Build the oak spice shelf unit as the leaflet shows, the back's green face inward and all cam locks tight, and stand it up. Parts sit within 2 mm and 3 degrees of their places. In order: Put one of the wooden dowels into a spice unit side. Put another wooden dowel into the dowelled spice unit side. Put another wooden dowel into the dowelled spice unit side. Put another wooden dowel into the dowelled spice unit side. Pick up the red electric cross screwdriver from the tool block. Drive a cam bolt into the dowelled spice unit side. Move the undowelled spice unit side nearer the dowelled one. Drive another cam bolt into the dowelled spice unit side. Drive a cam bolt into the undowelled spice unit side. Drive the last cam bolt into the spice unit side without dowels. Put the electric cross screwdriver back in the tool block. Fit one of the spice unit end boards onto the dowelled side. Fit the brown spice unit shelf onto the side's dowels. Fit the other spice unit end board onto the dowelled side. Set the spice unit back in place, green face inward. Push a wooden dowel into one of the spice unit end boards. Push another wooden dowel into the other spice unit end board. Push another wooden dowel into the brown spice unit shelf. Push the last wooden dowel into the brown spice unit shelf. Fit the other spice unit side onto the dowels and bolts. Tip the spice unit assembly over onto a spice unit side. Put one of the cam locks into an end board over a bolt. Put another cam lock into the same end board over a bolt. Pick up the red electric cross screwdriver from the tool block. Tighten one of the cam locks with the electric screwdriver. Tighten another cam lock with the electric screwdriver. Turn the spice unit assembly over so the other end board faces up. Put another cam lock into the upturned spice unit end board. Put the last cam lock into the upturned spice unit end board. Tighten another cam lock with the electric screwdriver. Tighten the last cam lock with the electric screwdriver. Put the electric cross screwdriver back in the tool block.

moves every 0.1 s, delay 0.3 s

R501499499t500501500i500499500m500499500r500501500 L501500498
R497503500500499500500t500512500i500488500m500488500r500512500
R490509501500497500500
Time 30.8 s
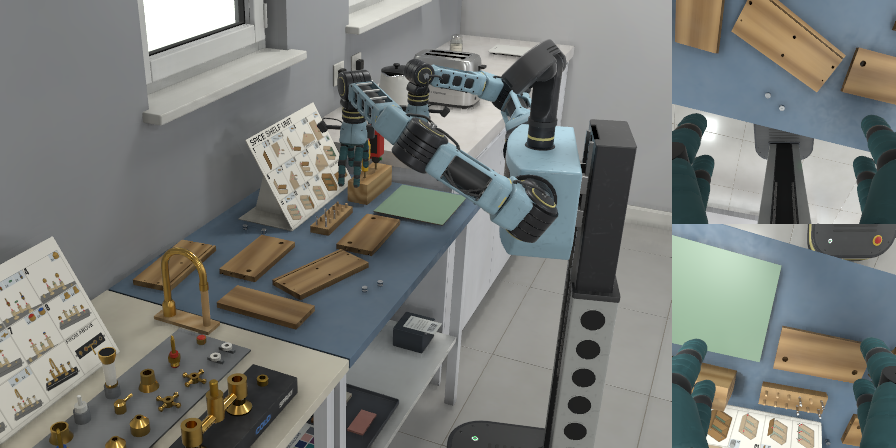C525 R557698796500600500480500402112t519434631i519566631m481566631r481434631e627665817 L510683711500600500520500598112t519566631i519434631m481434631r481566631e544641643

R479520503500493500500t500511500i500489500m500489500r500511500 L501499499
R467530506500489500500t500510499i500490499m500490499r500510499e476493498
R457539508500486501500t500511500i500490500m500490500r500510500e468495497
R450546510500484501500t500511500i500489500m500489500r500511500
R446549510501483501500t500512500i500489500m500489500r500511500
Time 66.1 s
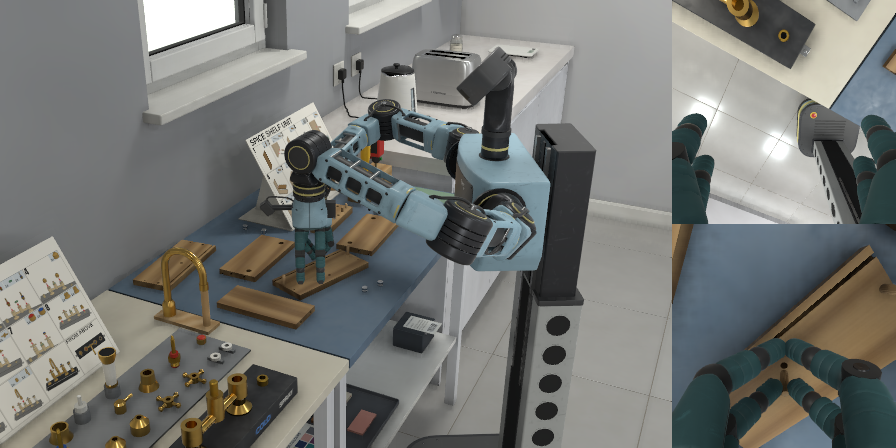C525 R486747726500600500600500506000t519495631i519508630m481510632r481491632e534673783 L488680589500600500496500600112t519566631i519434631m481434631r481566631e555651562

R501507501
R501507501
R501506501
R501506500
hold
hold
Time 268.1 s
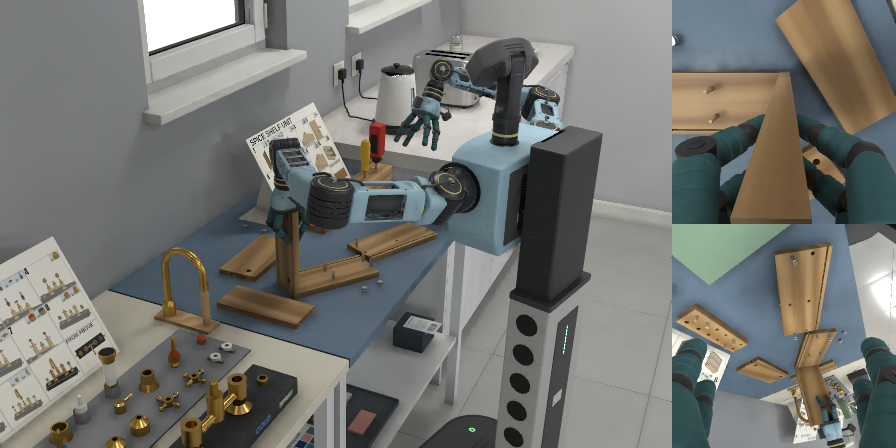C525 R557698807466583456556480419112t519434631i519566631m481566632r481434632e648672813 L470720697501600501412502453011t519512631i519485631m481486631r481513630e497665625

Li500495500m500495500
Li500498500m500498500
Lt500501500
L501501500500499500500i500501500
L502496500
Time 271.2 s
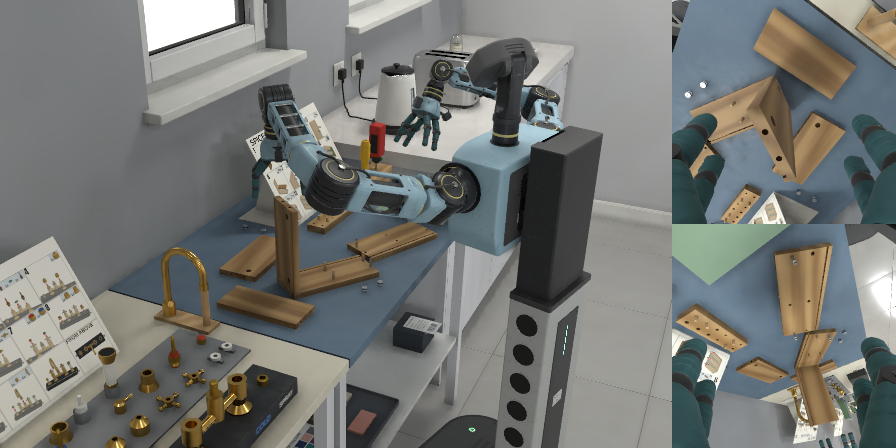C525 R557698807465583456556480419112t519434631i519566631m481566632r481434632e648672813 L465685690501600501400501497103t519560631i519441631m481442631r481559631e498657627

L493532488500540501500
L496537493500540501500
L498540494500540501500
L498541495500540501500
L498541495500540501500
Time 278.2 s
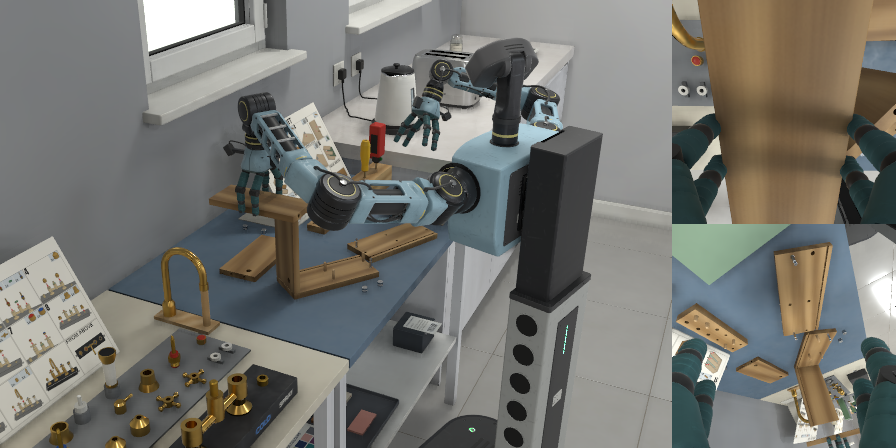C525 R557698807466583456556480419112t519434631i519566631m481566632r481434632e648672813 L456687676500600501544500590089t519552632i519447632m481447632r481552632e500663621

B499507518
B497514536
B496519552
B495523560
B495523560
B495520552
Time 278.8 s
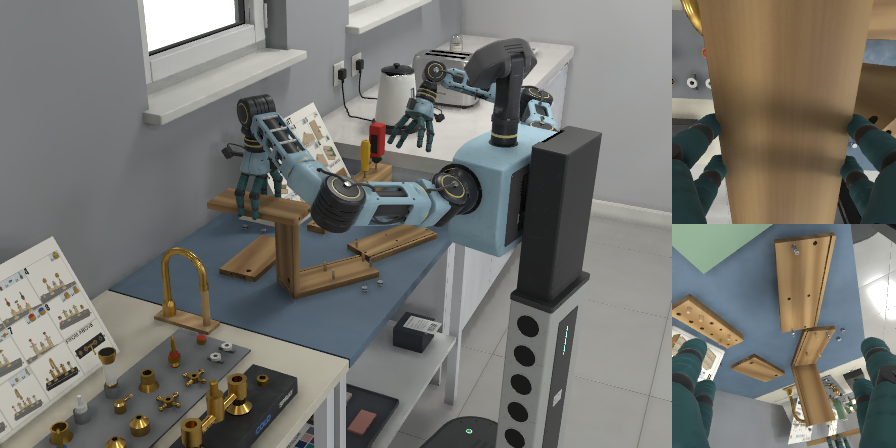C525 R550698803468583454560480422112t519434631i519566631m481566632r481434632e640672812 L456686667499600500539500592089t519552632i519447632m481447632r481552632e502663613

B497514538
B499507519
hold
hold
hold
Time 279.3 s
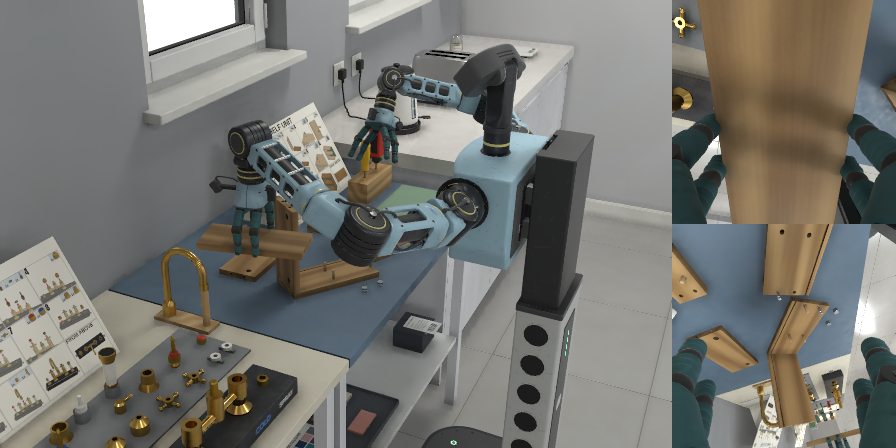C525 R524698777478583449574481435112t519434631i519566631m481566632r481434632e611672806 L458687626500600501521499598089t519552632i519447632m481447632r481552632e514663584

hold
hold
hold
hold
hold
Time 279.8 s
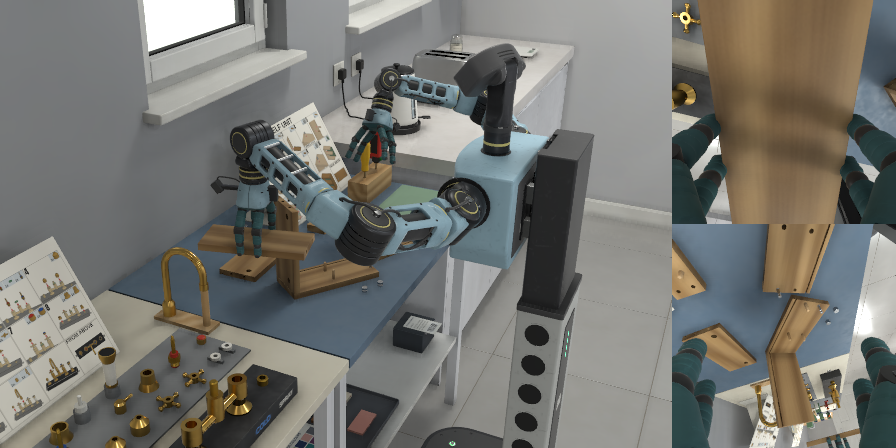C525 R523698778478583449574480436112t519434631i519566631m481566632r481434632e610672806 L458687626499600500520500598089t519552632i519447632m481447632r481552632e514663583

R503499501t500510500i500490500m500491500r500509500 L506497509501504502500
R504497501500501501500t500512500i500488500m500488500r500512500 L510496519501509504500
R504497501t500510499m500490499r500510499 L517497532502516506500
Rt500509499i500491499m500491499r500509499 L524497544503522508500
Rt500510499i500490499m500490499r500509499 L529498553504528510500
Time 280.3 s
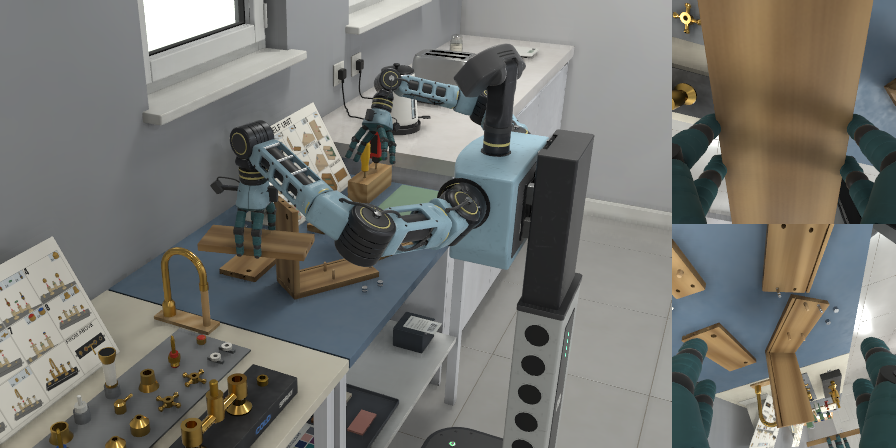C525 R523698778478583449574480436112t519436632i519565632m481564632r481436632e610672806 L458687626499600501521500598089t519552632i519447632m481447632r481552632e515663583

Rt500512500i500490500m500489500r500511500 L533499559505531512500
Rt500512500i500489500m500488500r500511500 L534499562505533512500
R502500499501499500500t500513500i500488500m500488500r500511500 L535499563506534512500e494491509
R501499497503496501500t500512500i500489500m500488500r500511500 L535499564507534511500e493489511
R501499493506492503500t500512500i500489500m500488500r500511500 L535499563509534510500
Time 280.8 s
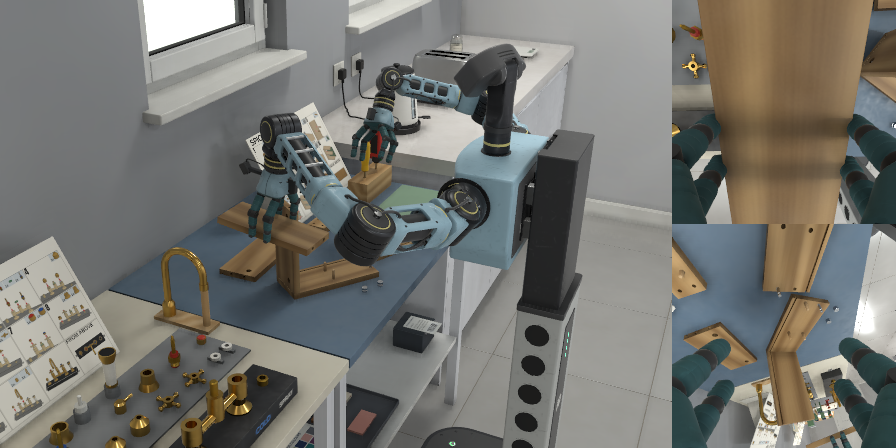C525 R524697778477583449574481435077t519454631i519548631m481548631r481452631e611672806 L467686644487599506551501586089t519552632i519447632m481447632r481552632e514663584

R500499486510485506500t500510500i500488500m500488500r500512500 L535499563511534508500
R499499480514479508500t500505500i500489500m500490500r500511500 L534499562512534507500
R498498476518474510500t500504500i500494500m500495500r500506500 L534499562512534507500
R498498473519471512500t500501500i500498500r500502500 L533500562513533506500e487494521
R499498472519469514500t500507499i500492498m500492498r500508498 L532505560513533505500e486497523
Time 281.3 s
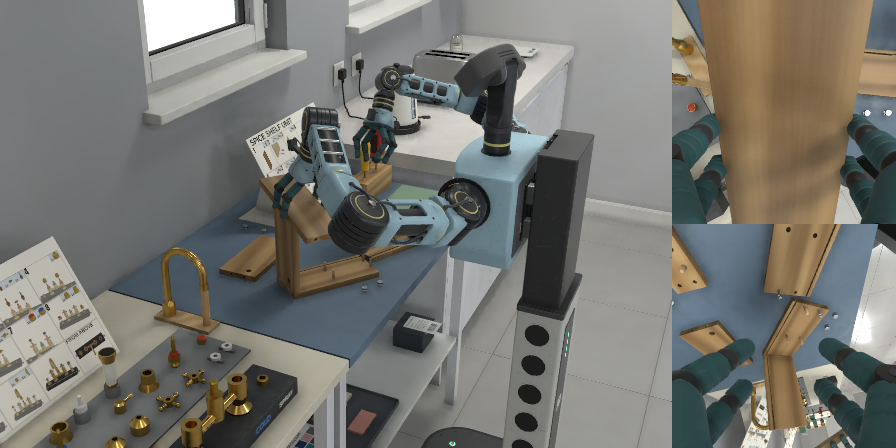C525 R524697776478585452579487441044t519472631i519532631m481531631r481468631e609672806 L481686672478595524585506552089t519552632i519447632m481447632r481552632e511659588

R499499472518469516500t500501500i500498500m500499500r500502500 L530511556514534504500e487502519
R499499472516469518500m500499500r500502500 L526524548514534503500
R499499472515469519500 L522538541515534502500
R499499472513469520500 L518551534515533500500
R499499472512469521500t500499500 L515557530515533499500
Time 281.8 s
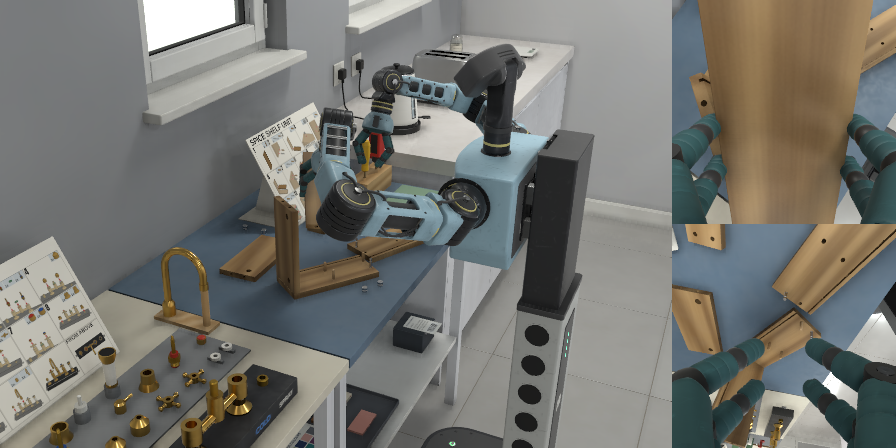C525 R523697766479592467597515479028t519479631i519523631m481522631r481477631e604670805 L494688699488587548599509507089t519552632i519447632m481447632r481552632e505657598

R500500473509469522500 L513557526514531498500
R500500473506469523500 L511553523512528498500
R500500474503469524500 L509542518510521498500
R500500474501469524500 L507531513507515499500
R500499476500470523500 L504517507505508500500
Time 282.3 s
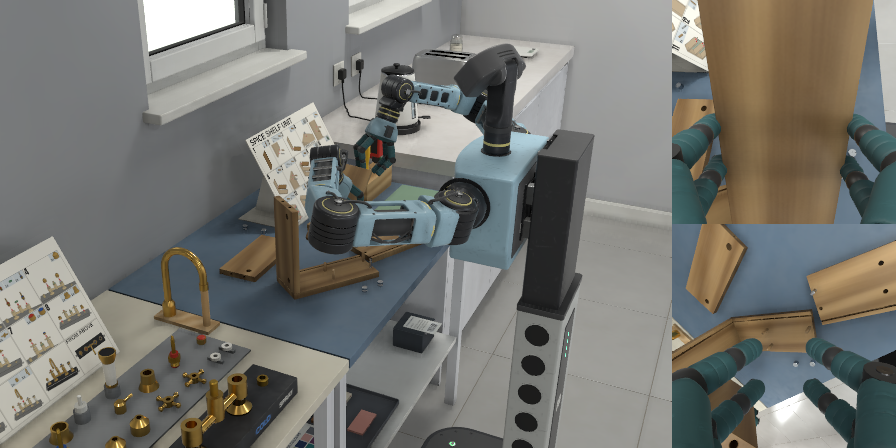C525 R522697754465590473586542528032t519476631i519524631m481524631r481476631e605671805 L502708715516576563591513461089t519552632i519447632m481447632r481552632e499669603

R500500478500473521500e513507501
R500500483499479517500 L501501500501501500500
R500500488499485512500
R500500493499492507500
hold
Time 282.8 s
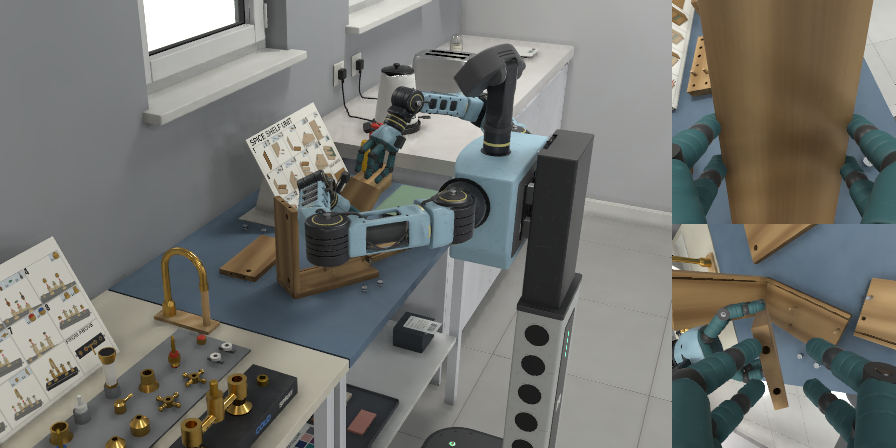C525 R521697743452577457548564560032t519476631i519524631m481524631r481476631e610675806 L504720720531569565581516444089t519552632i519447632m481447632r481552632e497678608

hold
hold
hold
hold
hold
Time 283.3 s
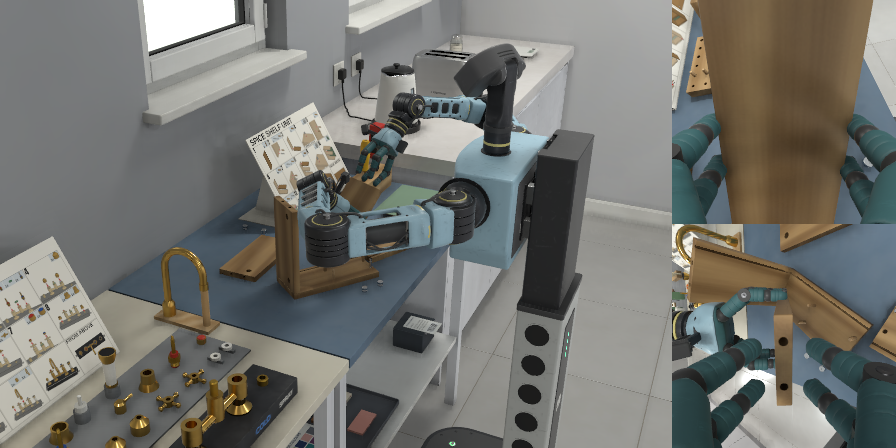C525 R521697740450571450532569565032t519476631i519524631m481524631r481476631e612676806 L505720720532569565581516444089t519552632i519447632m481447632r481552632e497678608

L500499498
R501499499
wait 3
R498505495
R493511491500499500500
R487520485 Lm500552490
R483525481
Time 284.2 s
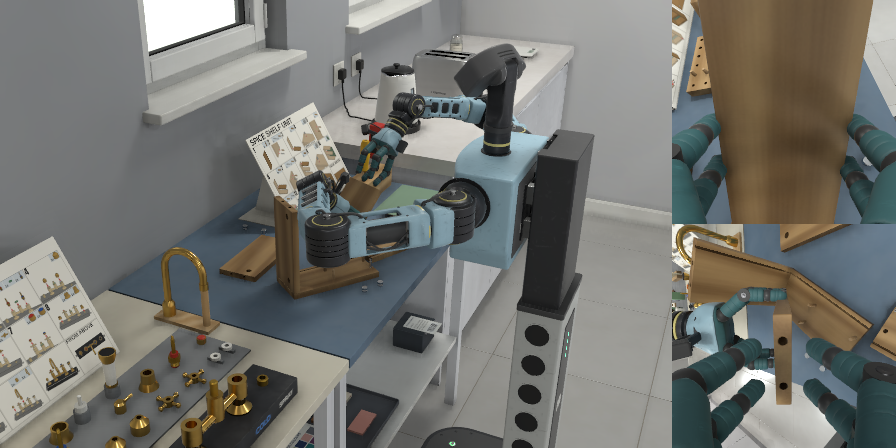C525 R520697740450571450532569565032t519476631i519524631m481524631r481476631e612676806 L504720720532569565581516444089t519552632i519447632m481447632r481552632e497678608

R480530477
R479531476
R482527479
R486522483
R490516488
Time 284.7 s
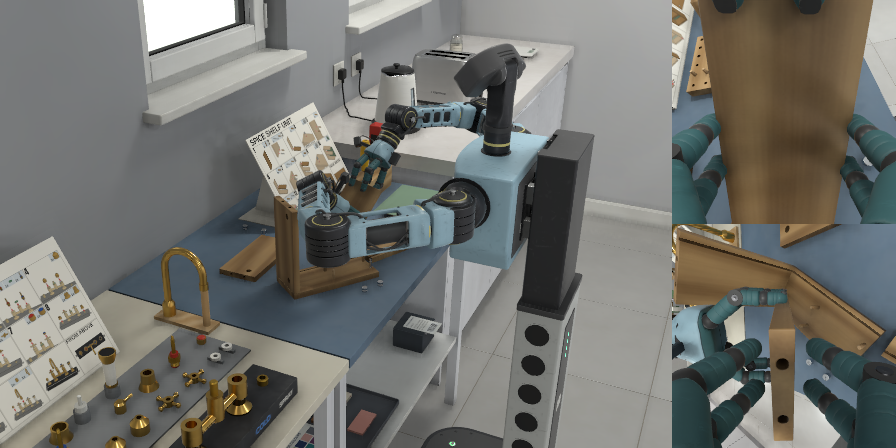C525 R515705734451571449532569565032t519476631i519524631m481524631r481476631e604678805 L504720720532569565581516444089t519552632i519447632m481447632r481552632e497678608

R493512490
R495507494
hold
hold
hold
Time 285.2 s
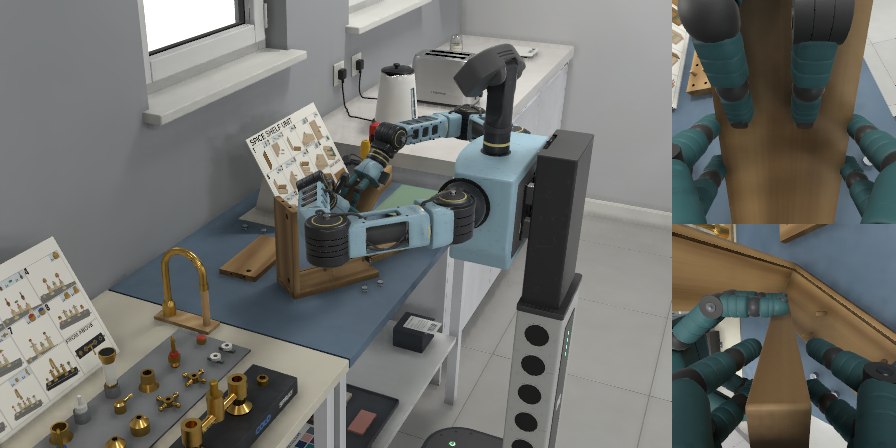C525 R508715727451571449532569565032t519476631i519524631m481524631r481476631e595682803 L504720720532569565581516444089t519552632i519447632m481447632r481552632e497678608

Rt500505500i500494500m500495500r500505500
hold
Rt500505500i500494500m500495500r500505500
Rt500505500i500494500m500495500r500505500
Rt500505500i500494500m500495500r500505500
Rt500505500i500494500m500495500r500505500
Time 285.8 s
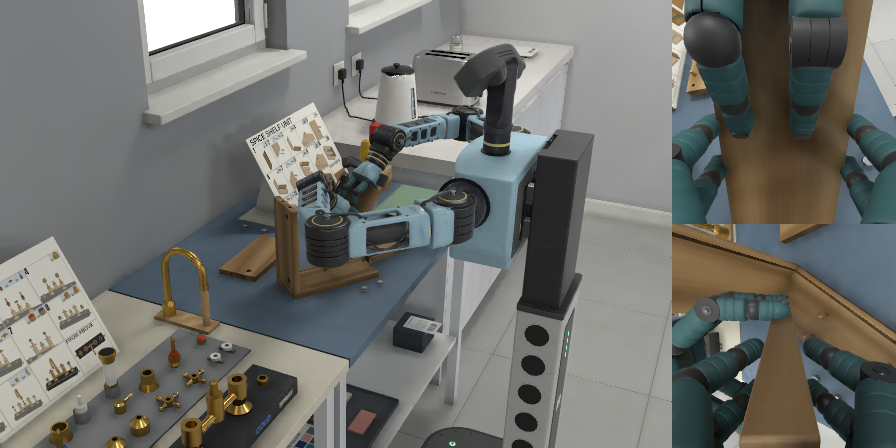C525 R508716727451571449531569565025t519479631i519521631m481521631r481479631e594682803 L504720720532569565581516444089t519552632i519447632m481447632r481552632e497678608

Rt500505500i500494500m500495500r500505500
Rt500499500i500499500m500495500r500501500
Rt500505498i500491496m500493497r500508497
Rt500517492i500474486m500477488r500525487
Rt500527485i500462474m500464476r500538475
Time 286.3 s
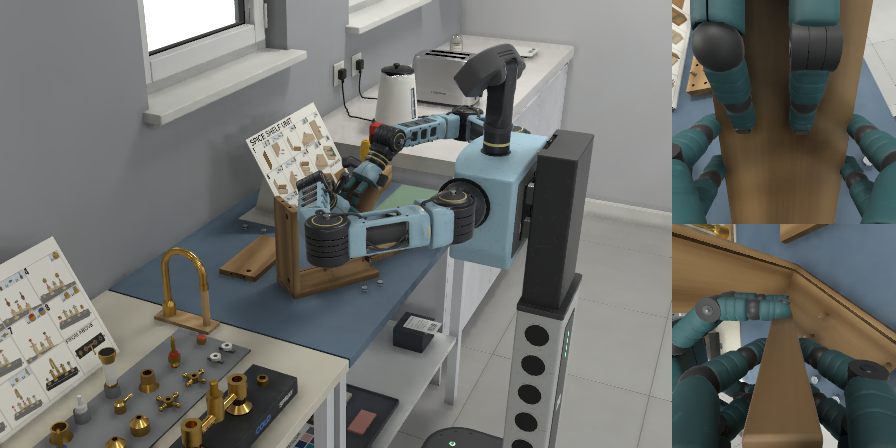C525 R508716727451571449531569565014t519484632i519514632m481514632r481484632e594682803 L504720720532569565581516444089t519552632i519447632m481447632r481552632e497678608

Rt500529483i500459470m500461472r500541470
Rm500462472
Ri500460470
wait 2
L501500499t500482501i500528500m500528500r500472500
Lt499500500i500500499m500501500r500501500
Lt500502500i500498500m500498500r500502500
Lt500504500i500496500m500496500r500504500
Lt500510500i500490500m500490500r500510500
Lt500512500i500488500m500489500r500512500
Lt500508500i500492500m500492500r500508500
hold
L500496497e500495499
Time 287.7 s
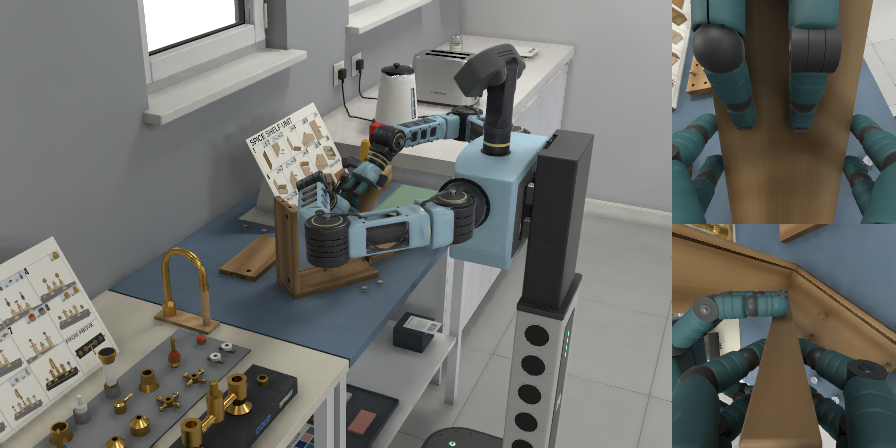C525 R508716727451571449532569565009t519487630i519512631m481512630r481487631e594683803 L504721720532569565581516444100t519558632i519442631m481442632r481558632e497678608

L497490492
R501497499501501499500 L493481483
R501494498503504496500 L488470473
R500488497506508491500 L484460466
R498481496510512485500 L482450464
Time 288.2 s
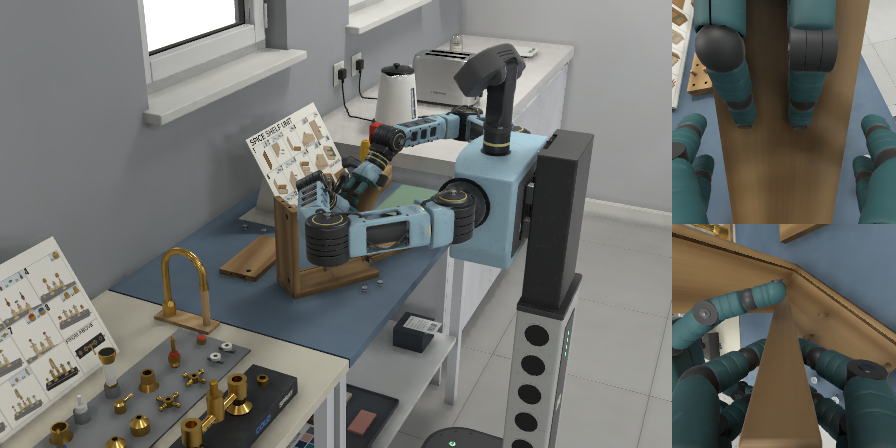C525 R507716727451571449532569565009t519487630i519512631m481512630r481487631e594682803 L504719719532569565581516444112t519566631i519434631m481434631r481566632e497677607

R497475496514516480500 L481443466
R496471496517519476500 L481438469
R495470495518521474500 L480437470
R493471493518521473500e448456455 L480439470e506483495
R490477491516520474500 L477447466
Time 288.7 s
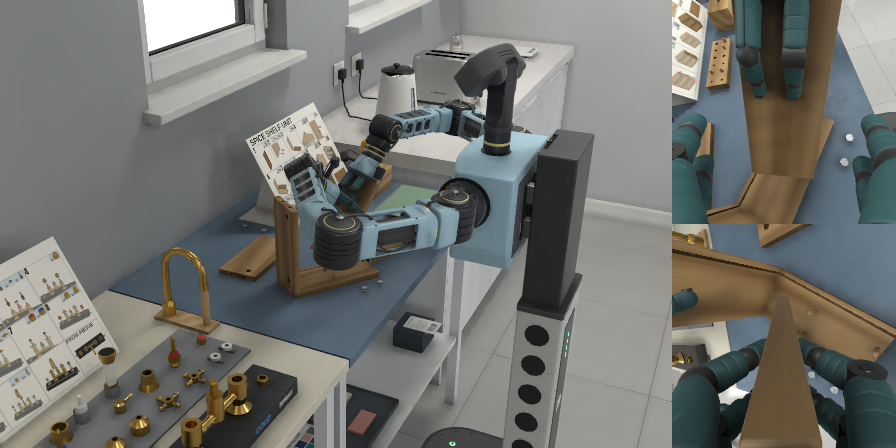C525 R507711726457582463549556567009t519487630i519512631m481512630r481487631e585676800 L497703706531569566581517444112t519566632i519434631m481434631r481566632e502673597

R487485489513519475500 L473458460
R487496490510516479500 L468472454
R490507492506511486500 L463485448
R495516495503506492500 L460494444
R499520498m500461471 L460498443
